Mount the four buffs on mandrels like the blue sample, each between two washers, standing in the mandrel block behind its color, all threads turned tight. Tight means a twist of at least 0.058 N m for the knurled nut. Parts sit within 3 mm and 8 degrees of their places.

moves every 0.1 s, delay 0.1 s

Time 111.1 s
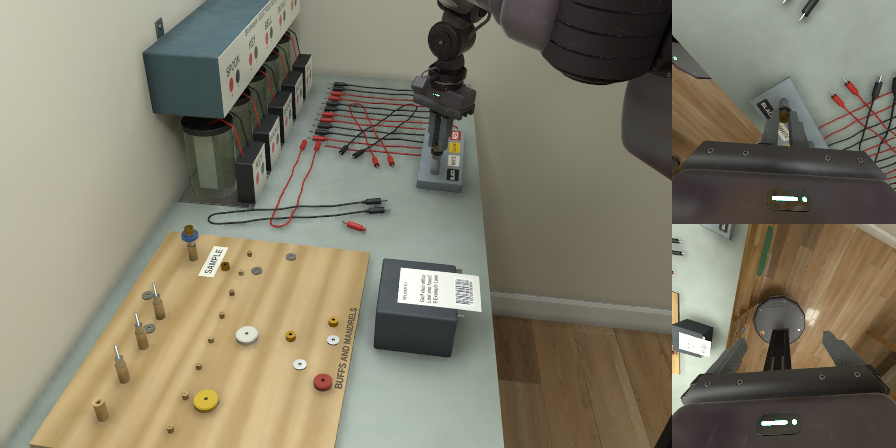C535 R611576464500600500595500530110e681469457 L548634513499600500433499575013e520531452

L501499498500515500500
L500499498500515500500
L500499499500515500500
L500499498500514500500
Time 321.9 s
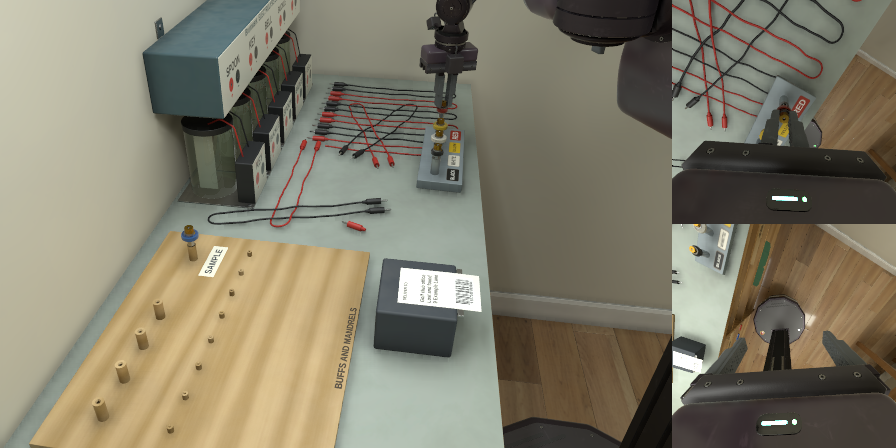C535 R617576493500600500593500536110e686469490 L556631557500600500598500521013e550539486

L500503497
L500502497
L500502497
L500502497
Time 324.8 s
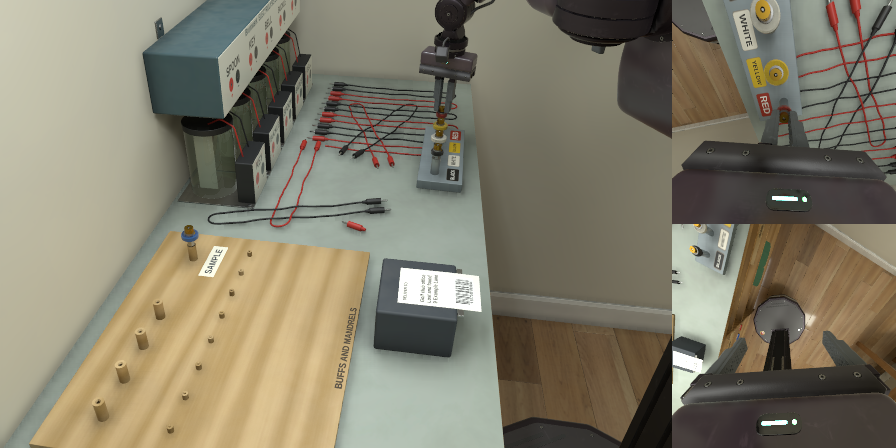C535 R617576493500600500593500536110e686469490 L556634557500600501421499562013e551536486

Re499502501 L500500497499556500500e506504501
L501500496500552500510e503505501
L500500497500532500509e504503501
L500500496499511499500
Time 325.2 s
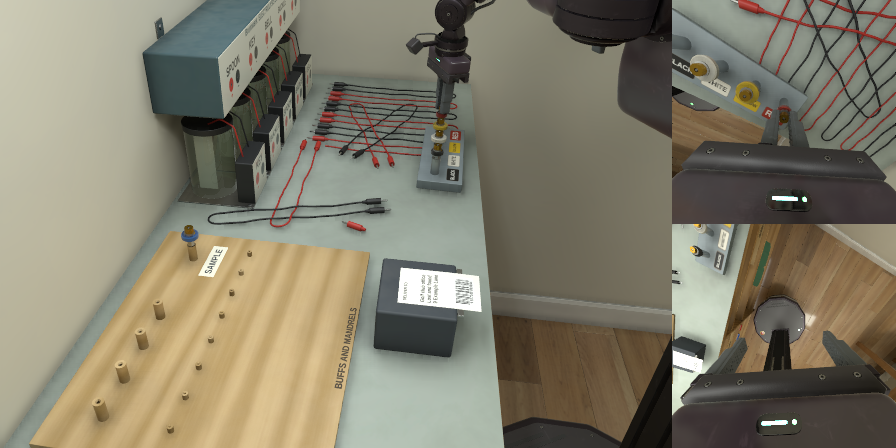C535 R617576493500600500593500536110e686469490 L556634557499600500480499598017e551536486

hold
L500498498500496500500
L500497498500475500500
L500496498500454500500
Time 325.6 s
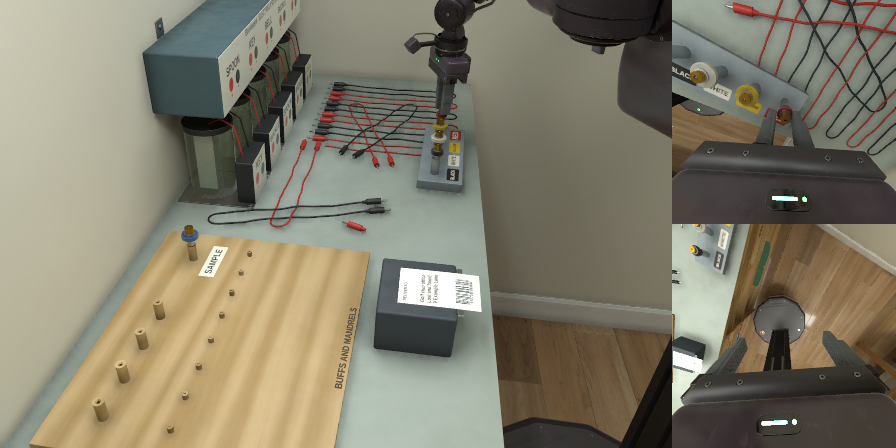C535 R617576493500600500593500536110e686469490 L557634557500600500474500597022e551536486

L499497498500445500500
L500499497500443500500
L500500497500443500500
L500499497500444500500
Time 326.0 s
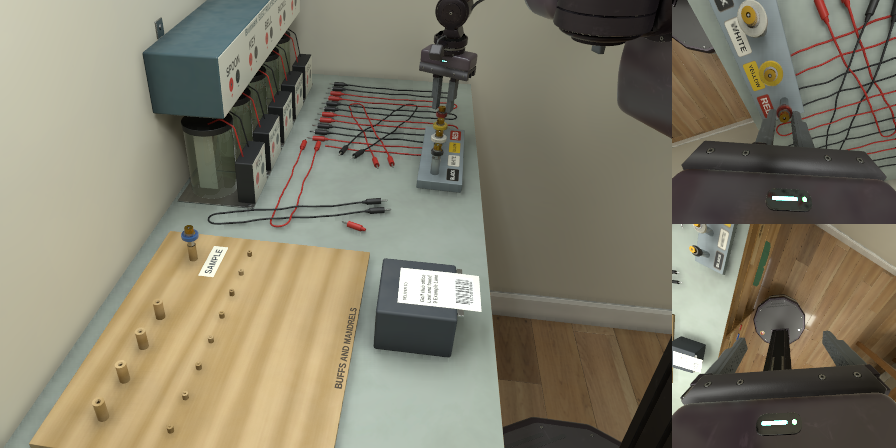C535 R617576493500600500593500536110e686469490 L557633557500600500411500545022e552540486

L500499497500444500500e505504501
L501499496500443500500
L500498497500443501500e506501501
L500499496500444500500
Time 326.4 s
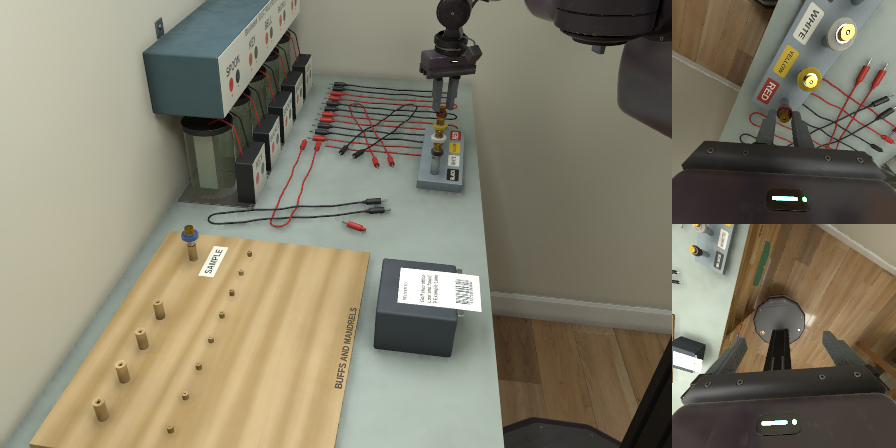C535 R617576493500600500593500536110e686469490 L557633557500600500408500461022e552542486

L500498497500444500500e505501501
L499500496500443500500
L500498497500443500500e504501501
L500499496500443500500e504501501
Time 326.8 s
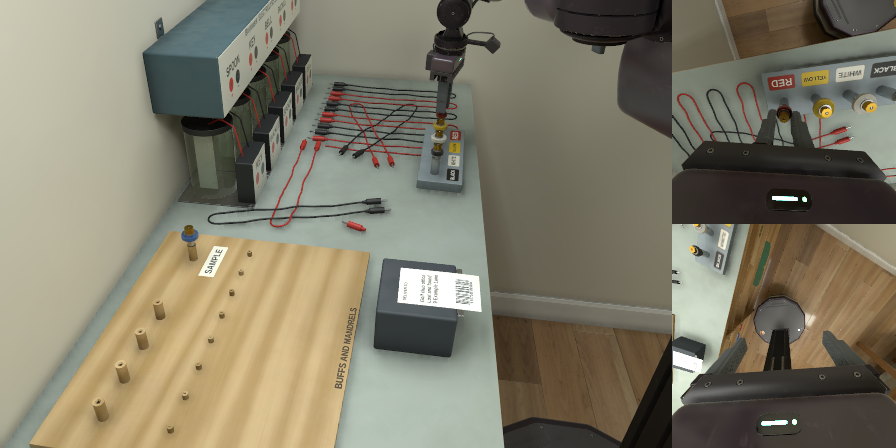C535 R617576493500600500593500536110e687469490 L557633557500600500471500404022e553543486

L500498497500444500500e505501502
L500500496500443500500e505503501
L500499497500443500500e506502501
L500499497500443500500e506502500
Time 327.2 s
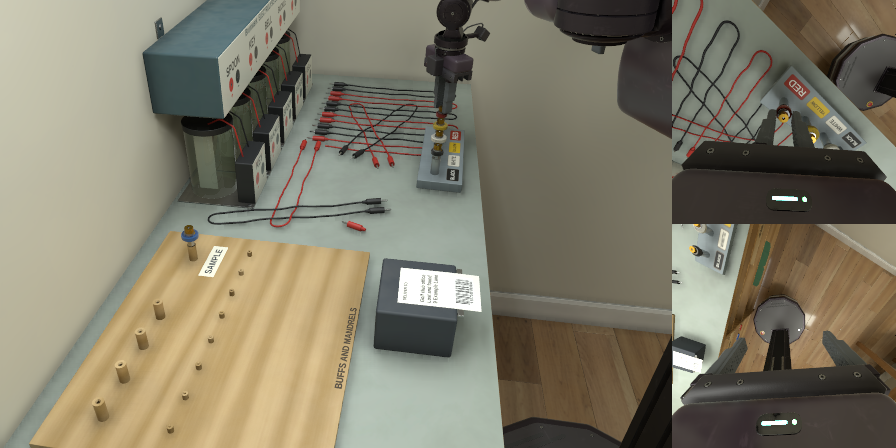C535 R617576493500600500593500536110e686469490 L557633557500600500563500422022e553542486

L500499497500443500500e505502501
L500499496500443500500
L500499497500443500500e505501501
L500499496500444499500
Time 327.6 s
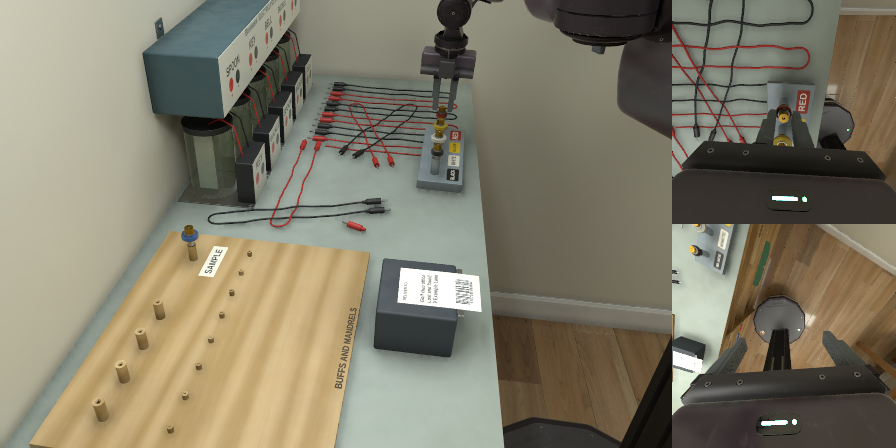C535 R617576493500600500593500536110e687469490 L557633557500600500599500488022e553543486

L501498497500444500500e504500500
L500500496500447500478
L500499497500467500500
hold
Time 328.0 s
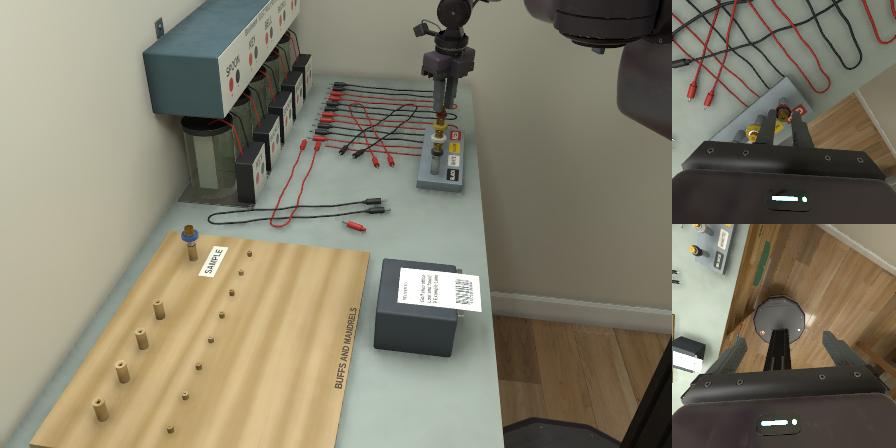C535 R617576493500600500593500536110e687470490 L557633557500600500578500562022e552543486

hold
L500498497501500500500
hold
L500499497500504500500
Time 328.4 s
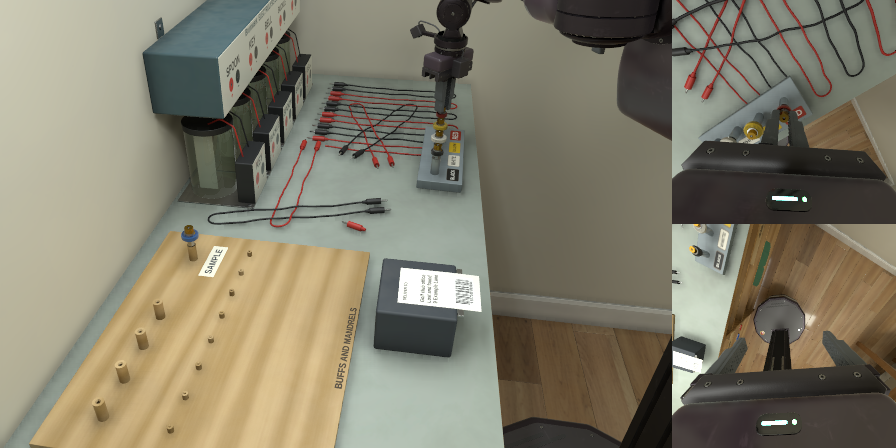C535 R617576493500600500593500536110e687469490 L557633557500600500576500565012e552543486

L500499497500524500500
L501499497500545500500
L500498497500554500500
L500498497500556500500
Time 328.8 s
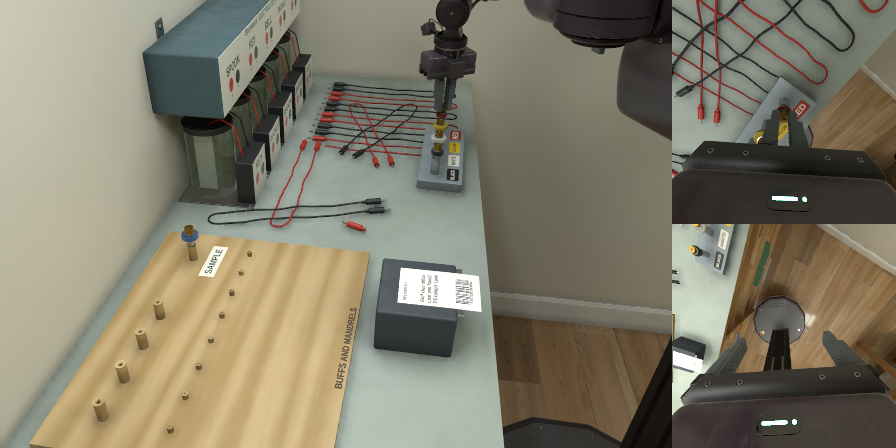C535 R617576493500600500593500536110e687469490 L556633557500600500597500524012e552542486

L500498496501556500500e498489501
Re497499502 L500499496501556500500e499487501
L500499497500556500500e504493501
L501499497500556500500e505500501
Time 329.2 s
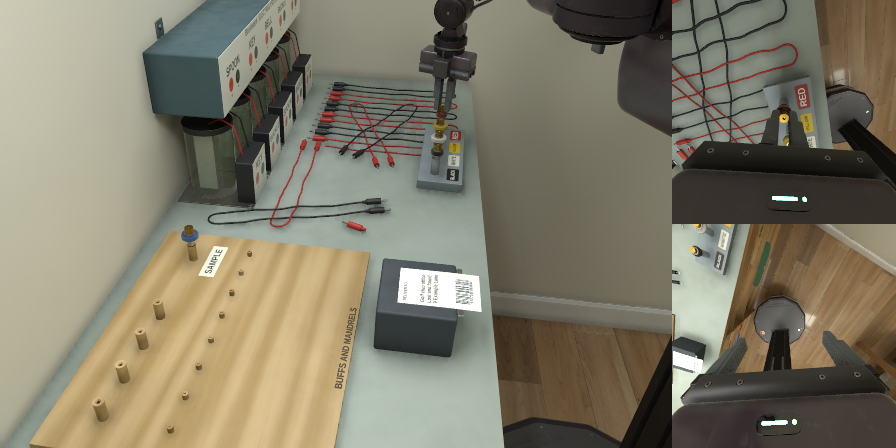C535 R617576493500600500593500536110e686469490 L556633557500600500581500441012e551537486

L501498497500555500500e505503501
L501499497500555500500
L501499497500556500500e505502501
L501499496500557500500e503504501
